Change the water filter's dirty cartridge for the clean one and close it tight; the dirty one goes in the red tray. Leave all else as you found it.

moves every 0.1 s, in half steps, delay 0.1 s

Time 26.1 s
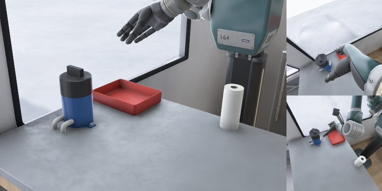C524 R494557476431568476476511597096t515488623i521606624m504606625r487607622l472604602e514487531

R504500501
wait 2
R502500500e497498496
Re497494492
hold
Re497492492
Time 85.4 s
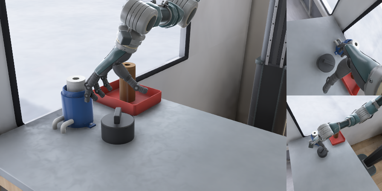C524 R489592455522597497404522515096t517464607i521628609m504625611r486619611l470605600e536546530

Rt499499499r502512494l501517487
R504500499t500501502i500497503m500498502r500503500l503500500
R505528503t500504505i500495505m500494505r500499503l502497503e498500502
R505564505500502500500t500505504r500495504l501496504e505504503
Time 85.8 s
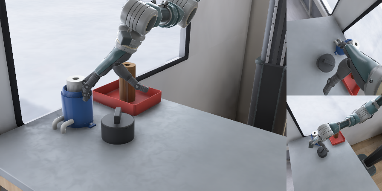C524 R489594455522597496404522515096t515465609i521627610m504628611r488628608l471619590e536546531

R503584508500504500500t500506504i500493505m500495504r500494504l501496504
R505582505500506500500t500504503i500493505m500495504r500495504
R505564503t500503502i500494504m500495504r500496504l500496504
R504542501t500502502i500495504m500495504r500496503l500495504
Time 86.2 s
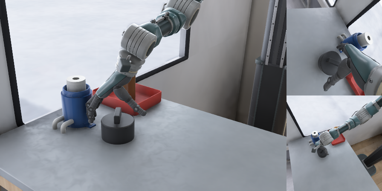C524 R489611456523597496404523518096t515471613i521619616m504621616r488621613l472615595e539547529

R502520502t500502501i500495503m500495503r500494504l500495504
Rt500502501i500495503m500494503r500494504l500495503
R502498502t500503501i500495503m500495503r500495503l500495503
Rt500504503i500496503m500495503r500495503l500495503
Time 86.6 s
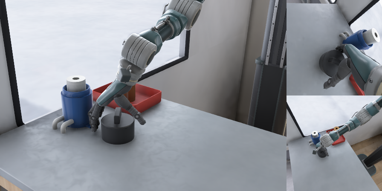C524 R489614456522597496404523518096t515475615i521613620m504614621r488614618l472607600e539547529

Rt500504503i500496503m500496503r500495503l500496503
Rt500504503i500495503m500495503r500495503
Rt500505502i500493503m500495502r500495502
Rt500504503i500493503m500495502r500494501l500499501
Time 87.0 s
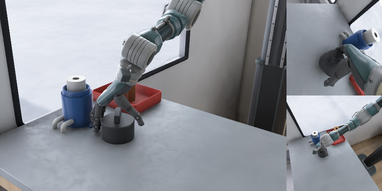C524 R489614456522597496404523518096t515480619i521607624m504608624r488608621l472604602e539547529

Rt500505503m500495501l500499501
Rt500506503r500494500
Rt500508503i500494500m500495500r500494500l500498501
Rm500495500r500494500l500497502
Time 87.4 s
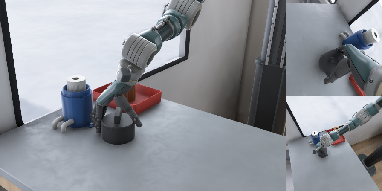C524 R489614456522597496404523518096t515486622i521601626m504603625r488600621l472602603e539547529

Rt500501500i500496500m500495500r499494500
Ri500501500m500495500r499494500l500499500
Rm500495500r500494500l500497502
Rm500499500r500494500l500495502
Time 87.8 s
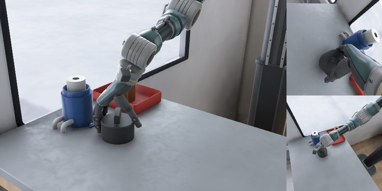C524 R489614456522597496404523518096t515487622i521601625m504597625r487593621l472598606e539547529

Rt500519504i500492501m500498500r500500501
Rt500534504i500484502m500494500r500502500
Rt501546501i500477502m500488500
Rt501541501i499475502m500485500
